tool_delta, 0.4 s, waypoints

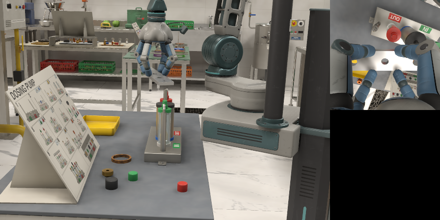R -28 219 1456, -1 100 1, -48 1 -88, 57, tips 0 -38 155, 38 0 156, 0 38 157, -38 0 156. Base. Camera 463, 1 24 97, 100 -3 0

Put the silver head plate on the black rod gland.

R566546493500501533484t500525490i461500480m500461480r539500480 B500500500
